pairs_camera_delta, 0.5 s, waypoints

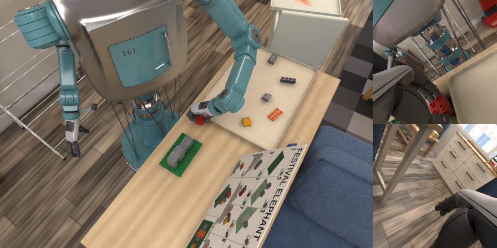R -457 83 1088, 3 51 86, -17 85 -50, 96, tips 15 -12 123, 21 106 124, 4 106 125. L 57 -18 1006, 2 51 86, 95 26 -18, 26, tips 15 -27 124, 23 -67 125, 7 -67 125. Base. Camera 1658, -3 -51 -86

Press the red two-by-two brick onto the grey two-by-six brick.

R: position x=+0 y=+0 z=+0 thumb thumb_x=+0 thumb_y=+0 thumb_z=+0 index index_x=+0 index_y=+0 index_z=+0 middle middle_x=+0 middle_y=+0 middle_z=+0 | L: position x=-1 y=-17 z=-30 rotation rx=+0.0 ry=+0.0 rz=-0.1 grip=-15 thumb thumb_x=+2 thumb_y=-23 thumb_z=-8 index index_x=-1 index_y=+12 index_z=-3 middle middle_x=-1 middle_y=+11 middle_z=-4 | base forward=+0 left=+0 turn_left=+0.0
